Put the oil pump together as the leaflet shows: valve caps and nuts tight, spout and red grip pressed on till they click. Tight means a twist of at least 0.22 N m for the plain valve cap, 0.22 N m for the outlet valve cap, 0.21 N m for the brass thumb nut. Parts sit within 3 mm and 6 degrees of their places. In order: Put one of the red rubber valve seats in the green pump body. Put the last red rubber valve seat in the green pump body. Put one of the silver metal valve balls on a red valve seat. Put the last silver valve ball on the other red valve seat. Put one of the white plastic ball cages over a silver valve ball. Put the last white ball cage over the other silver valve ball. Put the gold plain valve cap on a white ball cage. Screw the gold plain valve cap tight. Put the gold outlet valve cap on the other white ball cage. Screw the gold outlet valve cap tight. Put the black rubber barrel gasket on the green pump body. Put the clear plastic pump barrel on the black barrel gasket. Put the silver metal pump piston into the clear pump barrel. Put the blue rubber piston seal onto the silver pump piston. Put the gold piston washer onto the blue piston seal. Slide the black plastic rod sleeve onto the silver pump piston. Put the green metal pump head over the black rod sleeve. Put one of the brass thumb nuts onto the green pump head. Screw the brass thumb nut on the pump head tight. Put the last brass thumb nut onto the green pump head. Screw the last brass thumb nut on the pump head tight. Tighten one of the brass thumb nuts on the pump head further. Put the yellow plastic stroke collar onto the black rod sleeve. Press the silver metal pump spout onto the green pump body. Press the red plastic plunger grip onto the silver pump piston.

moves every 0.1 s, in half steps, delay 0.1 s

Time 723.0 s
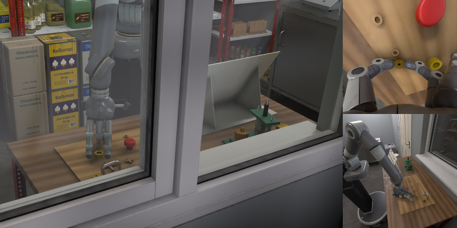C526 R446708615500600496508496400023t500474658i530625657m500520661r470624657e452557672

R500488500t500504499i500491508m500494498r500492506
R502478501i500492506m500495499r500492506
R502470501i500492506r500492506
R515462499i500493505m500495498r500493505
R534458499501502498500i500494504r500493505
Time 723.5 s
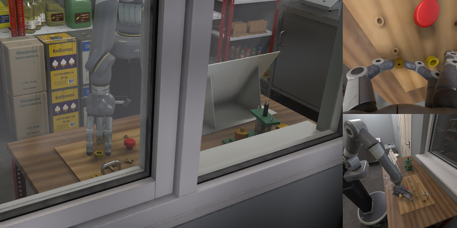C526 R446703614500600496508496400022t500475658i530613667m500520660r470613666e454553676

R558460496500504500500i500496503r500493505
R580468495500506500500i500497502r500493504
R595474493500506500500r500492504
R599474494500508500500i500501499r500494503
R599474494502508501500i500500499
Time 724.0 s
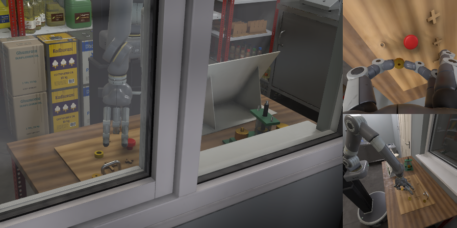C526 R466693614500600496504496400022t500475658i530607671m500520660r470602672e467548680

R594474497502506501500i500499500
R591476498500506500500i500496502
R588476501500506500500i500494503
R591474505501506498500
R597474506501506498500
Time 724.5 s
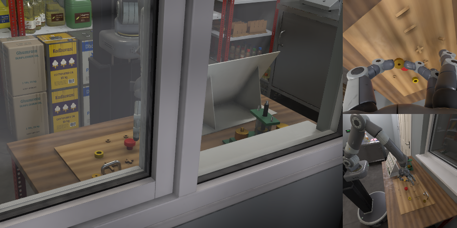C526 R489687613499600496497496400022t500475658i530604672m500520660r470600673e478546683

R598474509500508500500
R598474509500508500500
R594474510500506500500
R589474510500506500500
R590476515500506500500
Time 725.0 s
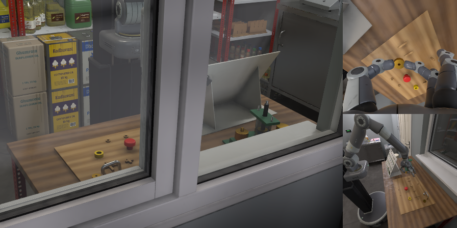C526 R518679616499600496490496401022t500475658i530601673m500520660r470600673e492546689

R591476517500506500500
R591474519501506498500
R592474520501508498500
R590476521500508500500e532508512
R589476523500506500500
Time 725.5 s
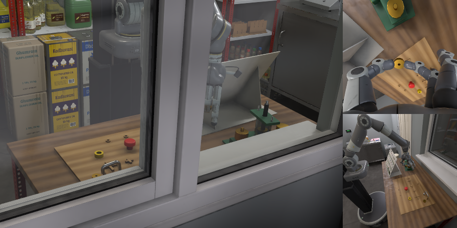C526 R544672622499600497483496402022t500475658i530601673m500520660r470600673e503547694

R586474526500506500500
R586474528500506500500
R589476531500506500500
R593474532501506498500
R593476532501506498500
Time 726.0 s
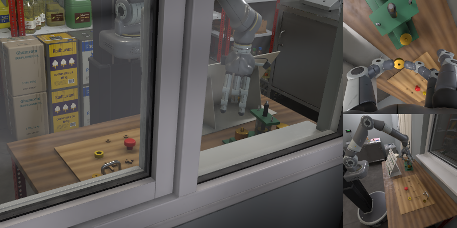C526 R568665630498600497477496403022t500475658i530601673m500520660r470600673e513550698

R584486532500506500500
R568506524500506500500
R545528517
R523538507
R510534503
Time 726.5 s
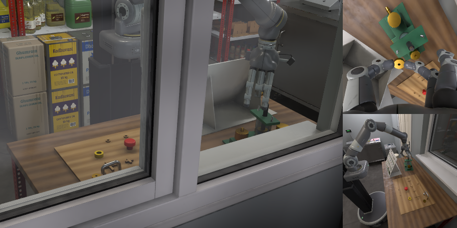C526 R586667637498600497472497404022t500475658i530601673m500520660r470600673e522557699

R502522501
hold
hold
R500498500
hold
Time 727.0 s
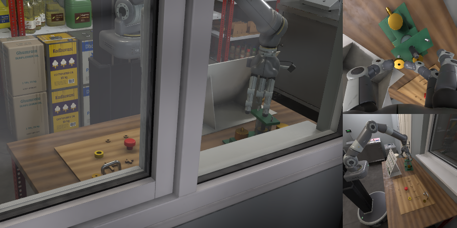C526 R587671637499600497472497404022t500475658i530601673m500520660r470600673e522558699

R500506500
R498516499
R498520499
R500516500500502500500
R499510502
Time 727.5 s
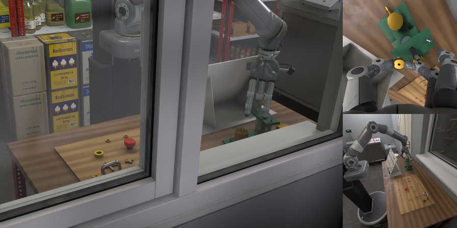C526 R587674637499600497472497404022t500475658i530601673m500520660r470600673e523559698

R500504500
hold
hold
R498500499
R497500501
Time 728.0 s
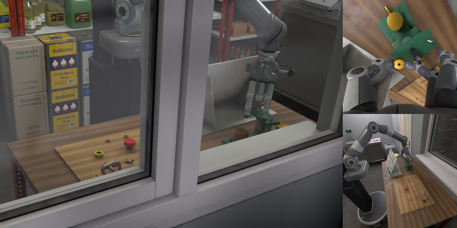C526 R587675637499600497471497404022t500475658i530601673m500520660r470600673e523559698

hold
hold
R502502501
R502506501
R500506500
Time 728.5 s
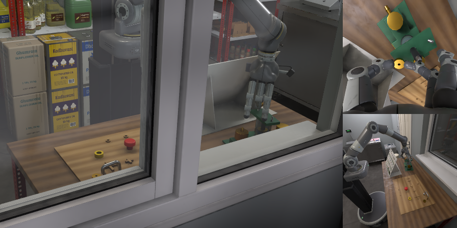C526 R587675637499600497471497404022t500475658i530601673m500520660r470600673e523559698

hold
hold
hold
R500504500
R498508499
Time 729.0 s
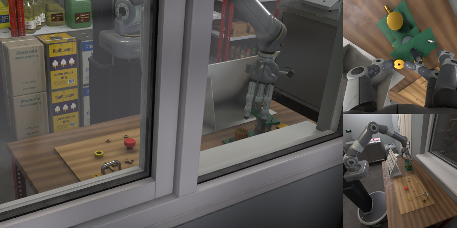C526 R587676637499600497471497404022t500475658i530601673m500520660r470600673e524560698

R498510499
R498510499500506500500
R500506500500536500500
R498502499500570500500
R497502501500586500500
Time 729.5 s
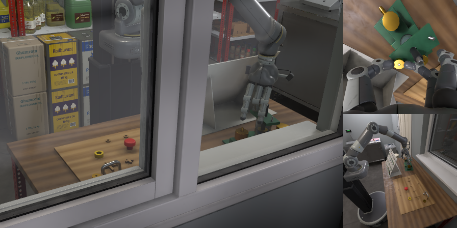C526 R586678637498600498446497416021t500475658i530601673m500519660r470600673e526561699

R499502502500588500500
R500502500500586500500
R500502500499586502500
R500502500499586502500
R499502502500586500500
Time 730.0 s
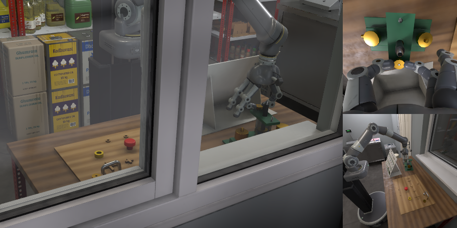C526 R586678637496600500403496475021t500475658i530601673m500519660r470600673e531563703

R500502500500586500500
R500500500500580500500
R500500500500550500500
hold
hold
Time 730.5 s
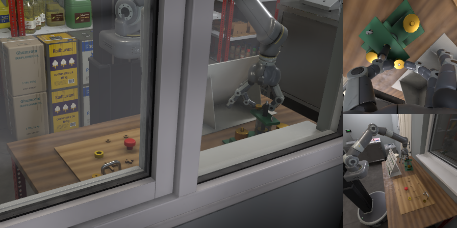C526 R586678638497600502408496538022t500475658i530601673m500520660r470600673e535566707

hold
R501502498500520500500t500501500m500497499
R501500498499532497500t500499500m500499500
R501500498499482497500t500498500m500501500e490490492
R501500498499422497500t500497500m500503500
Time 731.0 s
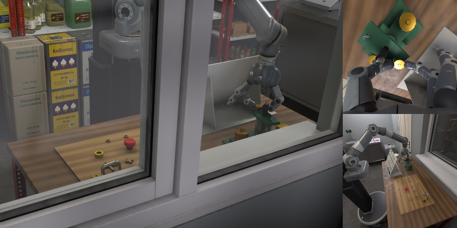C526 R587678638498600501409498541024t500474658i530601673m500521660r470600673e535565707

R499500497499394497500t500497500m500503500
R501498498499390497500t500497500
R502498501501392498500
R502498501501392498500t500501500i500510494m500502500r500510494
R501498498501392498500i500515491r500517490
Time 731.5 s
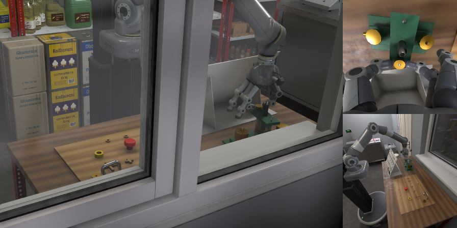C526 R587678637500600500418500443030t500471658i530602672m500524661r470602673e528562701

R500500500500400500500i500515490r500519488
R500500500502438501500i500513491r500514490
Ri500510492r500508493
Rr500505496
Rr500503497
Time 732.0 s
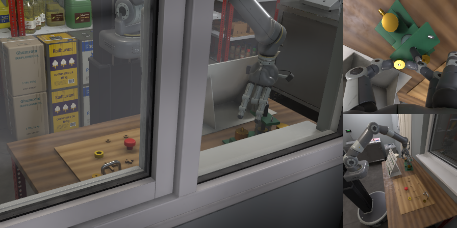C526 R587678637500600500454500411030t500472658i530622659m500525661r470623659e525561697

R500500500500498500500t500504500i500502498m500495500r500502498
R500500500500480500500t500505500m500494500
R500500500500472500500
R498500499500520500500t500499500m500499499
R498500499500578500500t500502498i500498502m500494496r500504497
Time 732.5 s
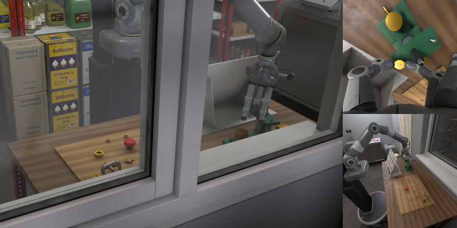C526 R587678637500600500457500410023t500475658i530624657m500521661r470620661e525561697

R500500500500604500500t500506496i500494505m500489494r500499500
R500500500500608500500t500509496i500493506m500486493r500495504
R500498500498608499500t500508496i500492506r500492506
R502498501498608499500t500509497i500492506m500486494r500492506
R502498501500608500500t500509496i500492506r500492506e520508523
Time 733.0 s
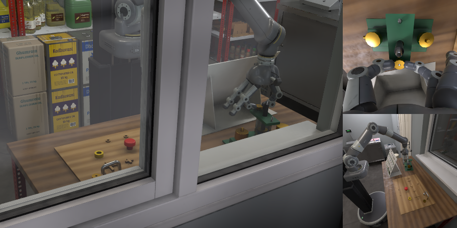C526 R587678637500600500402500480021t500476657i530617663m500520659r470615665e530562703

R500498500500600500500i500492505r500492505
R501500498500562500500i500492505r500492505
R501500498499522502500i500492505
Ri500492505r500494503
R501498498500498500500i500492505r500495503
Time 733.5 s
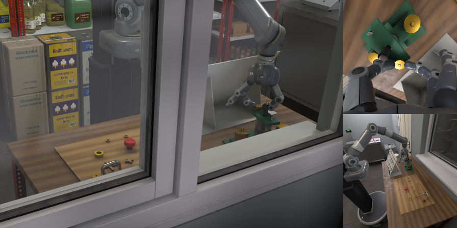C526 R587678637500600500408500539020t500477657i530604672m500520660r470604672e534564708

R501498498500500500500t500506497i500495503m500489495r500497502
R501500498500518500500t500502499i500501499m500496498r500502499
R501500498500526500500t500499500i500505497m500501500r500503498
R500500500500480500500t500498500m500501500r500503498
R500500500500422500500t500496500m500502500
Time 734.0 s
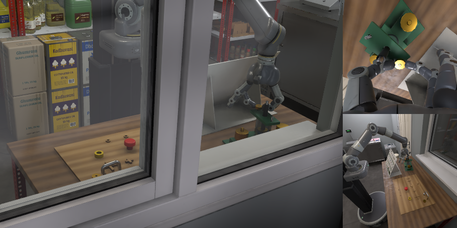C526 R587678637500600500409500541024t500476657i530603672m500522660r470603672e534564708

R498500499500396500500m500502500
R500500500500390500500t500497500
R500500500500390500500
R500500500500392500500t500499500i500505497m500501499r500505497
R500500500502392501500t500500501i500513492r500513492
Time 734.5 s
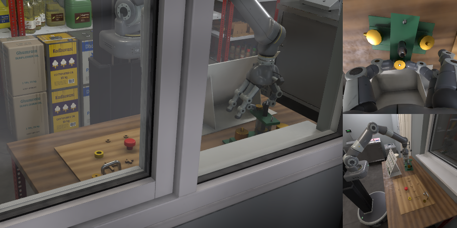C526 R587678637500600499418500443029t500472657i530605671m500524660r470605672e528562701

R500500500502400501500i500516489m500501500r500515489
R500500500500438500500i500513490r500512491
Rr500505496
Ri500505496r500505496
Ri500503497r500505496
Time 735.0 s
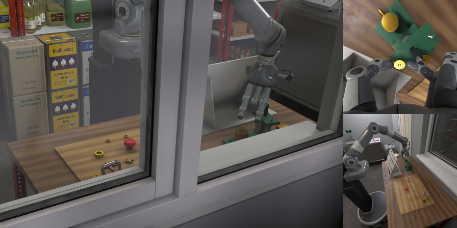C526 R587678637500600500454499411030t500472658i530618663m500525660r470619662e525561698

R498500499500498500500t500505500i500506494m500496500r500505495
R498500499500480500500m500495500r500504496
R500500500500472500500t500505500m500495500
R500500500500520500500t500499500m500495500
R498500499500578500500t500502498i500505496m500495497r500503497
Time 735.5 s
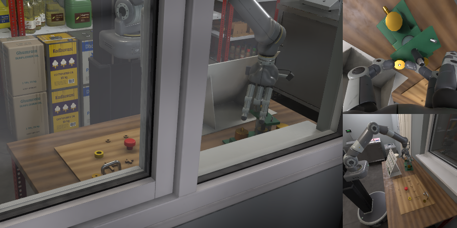C526 R587678637500600500463500407023t500475659i530619662m500522661r470620661e524561697

R500500500501604498500t500505497i500501499m500491495r500499500
R502500501501608498500t500509495i500497503m500487493r500496503
R500498500500608500500i500493506r500494505e520506521
R500498500500610500500t500509496i500493505m500486494r500495503
R500498500500608500500i500493505r500497502
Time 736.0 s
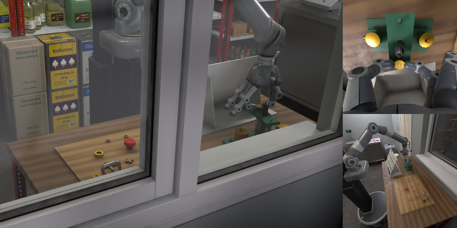C526 R587678637500600500400500491020t500476657i530613667m500520659r470612668e530563704

R501498498500600500500r500497502
R501498498500562500500i500499500m500486493r500493504
R501498498500520500500r500494504
hold
Rr500496502
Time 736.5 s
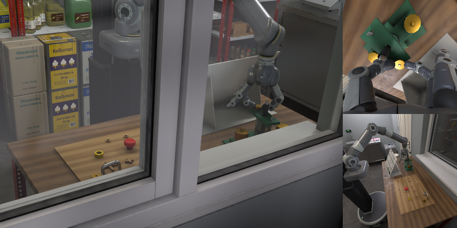C526 R587678637500600500408500539020t500477658i530603674m500520660r470605672e534564707

R501498498499502502500t500506497i500504497m500489495r500498501
R501498498500520500500t500502499i500502499m500496498r500501500
R501498498500526500500t500499500i500501499m500501500
R500498500500478500500t500498500i500502499m500502500r500502499
R500500500500422500500t500496500m500502500
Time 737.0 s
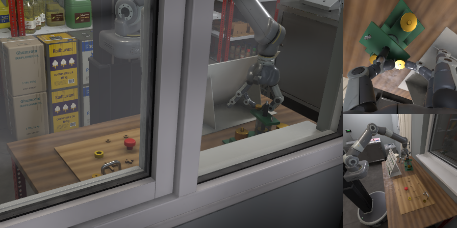C526 R587678637500600500409500541024t500476658i530602674m500522660r470605672e534564708

R498500499500396500500i500499501m500502500
R500500500500390500500t500497500i500502499m500502500r500503498
R500500500500390500500t500498500i500503498m500502499
R500500500500392500500t500499500i500508495r500507495
R500500500500392500500i500508495r500510493
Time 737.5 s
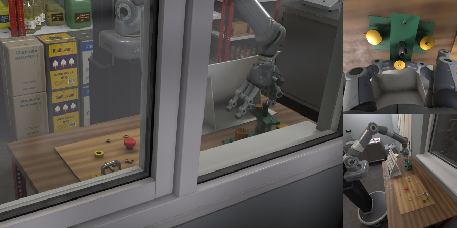C526 R587678637500600500418500443030t500472657i530605672m500525660r470608670e528562701

R500500500500400500500i500514490r500511492
R500500500502438501500t500501500i500509493r500510492
Ri500507494r500507494
Ri500507494
Ri500508493r500505496
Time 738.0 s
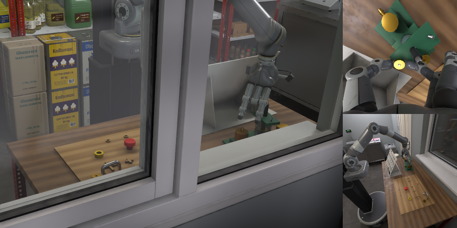C526 R587678637499600500454500411030t500473657i530618662m500526660r470619662e525562697

R498498499501498498500t500504500m500496500r500506495
R498500499501480498500
R500500500500472500500t500504500m500496500
R500500500499520502500t500498500m500496500
R498500499500578500500m500499500
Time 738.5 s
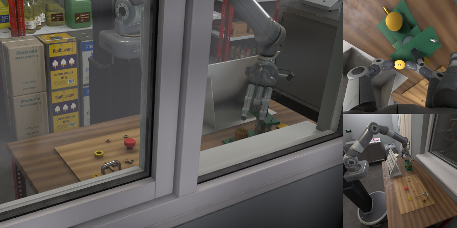C526 R587678637500600500457500410023t500475658i530624657m500522660r470624658e525561697

R500500500500604500500t500502499i500498502m500496498r500500499e517502520
R500500500500608500500t500507497i500493505m500491495r500496503
R500500500500608500500t500510496i500493506m500487493r500493506
R500500500500610500500i500492506r500492506
R500498500500608500500t500509496i500492506m500487494r500494504
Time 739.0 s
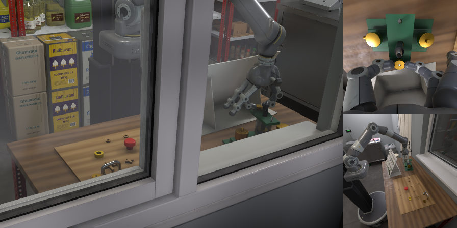C526 R587678637500600501400500491022t500476657i530617663m500521659r470615665e530563704

R500498500499600502500i500492506r500495504
R500498500499562502500i500492505r500493505
Ri500492505m500486494r500492505
Rt500508497i500492505r500496502
Rt500505498i500492505m500490496
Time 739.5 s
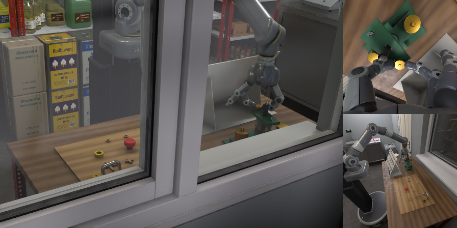C526 R587678637500600500408500538021t500476657i530605671m500521659r470604672e534564707

Rt500503499i500492504m500494498r500498501
Ri500493503r500495503
R500500500500512500500t500502499i500499500m500497498r500497502
R500500500500532500500t500501500i500505498m500499500r500502499
R500500500500508500500t500499500m500501500
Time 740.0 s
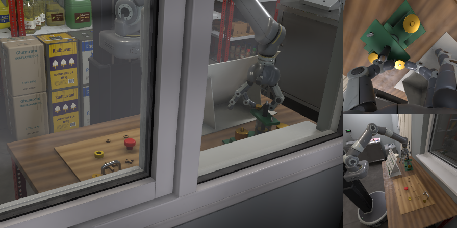C526 R587678637500600500412500548023t500476658i530599674m500522660r470602673e535565708

R500500500500448500500t500497500m500502500
R500502500500406500500
R500502500500392500500
R500500500500390500500i500509494m500501500r500508494
R500498500501392498500i500512492r500511492
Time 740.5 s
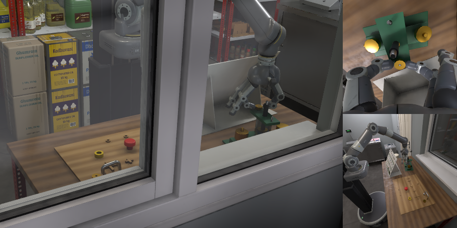C526 R587678637499600500404499471028t500473658i530604672m500524660r470606671e530563703

R498498499501392498500i500514491r500512491
R498500499500392500500i500512491r500511492
R500500500500418500500i500509493r500509493
R500500500500462500500
Ri500505496
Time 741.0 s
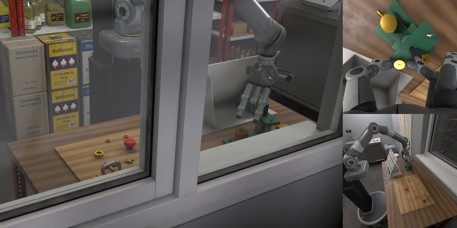C526 R587678637500600500454500411029t500473658i530620661m500525660r470622659e525561698

hold
hold
R500500500500480500500t500505500i500502498m500495500r500502498
R500500500500470500500
R498500499500518500500m500495500
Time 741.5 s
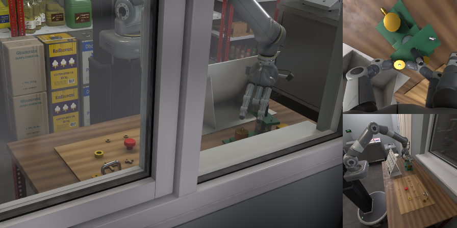C526 R587678637500600500465500406024t500475658i530624658m500522660r470624657e524561697

R498500499500578500500t500499500m500499500e511502512
R500500500500604500500t500503498i500498502m500494497r500497503
R500502500500610500500t500506497i500493506m500489494r500494505
R500500500500610500500t500509495m500486492r500493506
R500500500500608500500t500508496i500493506m500487493r500492506
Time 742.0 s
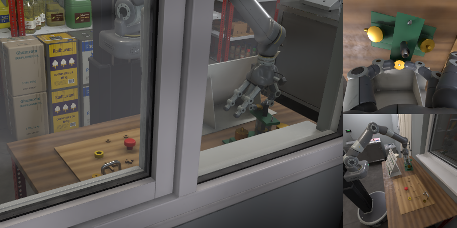C526 R587678637500600500404500471021t500476657i530619662m500520660r470620661e529562702

R500498500500606500500t500509496i500492506m500486493r500492506
R500498500500600500500i500492506m500486494r500492506
R500498500500562500500i500492506r500492505
Ri500492505r500492505
R501498498500502500500i500495503r500492505
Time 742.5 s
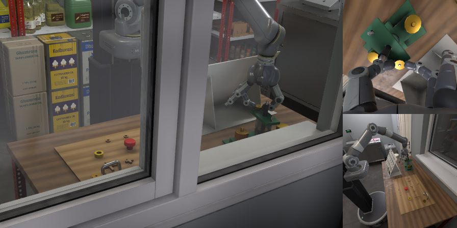C526 R587678637500600500408500538021t500476657i530609670m500520660r470608669e534564707

Ri500498501r500492505
R500500500500502500500t500506498i500499501m500489495r500495503
R500500500500520500500t500502499i500501500m500496498r500501499
R500498500500528500500t500499500m500501500r500505497
R500500500500480500500t500498500m500502500
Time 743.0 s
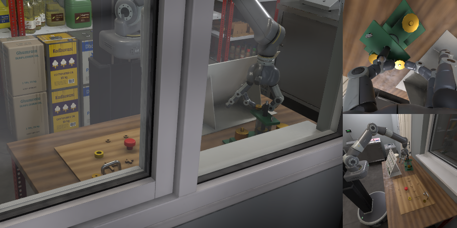C526 R587678637500600500413500549023t500476658i530607671m500522660r470604672e534565708

R500500500500422500500t500496500m500502500
R500500500500396500500m500502500
R500500500500390500500i500501499
R500500500500390500500t500499500
R500498500500392500500i500505496m500501500r500505497
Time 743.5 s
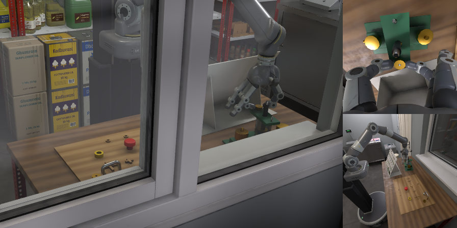C526 R587678637500600500408500461028t500473657i530605672m500524660r470606670e529562702

R500498500500392500500i500510493r500511492
R500500500500400500500r500514490
R500500500501440498500i500517487r500512491
R498500499501480498500i500513490r500508494
Rr500504496
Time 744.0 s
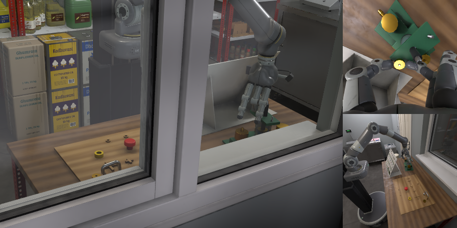C526 R587678637500600500455500411029t500472657i530618663m500525660r470622659e524561697

Ri500505496r500502498
R500500500500498500500t500504501i500504496m500495500r500502498
R500500500500480500500t500505501
R500500500500472500500i500502498m500494499
R500500500502520501500t500499500m500494500
